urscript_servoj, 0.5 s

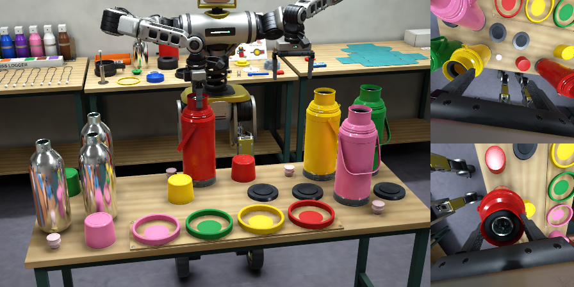R joints 113 39 -111 119 -77 76 -17, 365 -124 319, 0 0 -100, 100 4 0, 72. L joints 134 41 -125 102 -59 81 -136, 429 200 412, 0 0 -100, -8 -100 0, 110. Torso joints 468. Base. Camera 2176 -327 973, -90 13 -41, 15 99 -1
servoj([1.9704, 0.6723, -1.9320, 2.0805, -1.3472, 1.3303, -0.2894]) # right
rq_move(88) # right
servoj([2.3349, 0.7073, -2.1903, 1.7850, -1.0368, 1.4069, -2.3696]) # left
rq_move(0) # left
set_torso([0.468])
set_base([0.000, 0.000, 0.0000])

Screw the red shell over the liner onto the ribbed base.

servoj([1.9941, 0.6611, -1.9747, 2.0759, -1.3331, 1.3031, 0.6316]) # right
rq_move(110) # right
servoj([2.3338, 0.7049, -2.1898, 1.7818, -1.0358, 1.4077, -2.3705]) # left
set_base([0.000, 0.000, -0.0001])
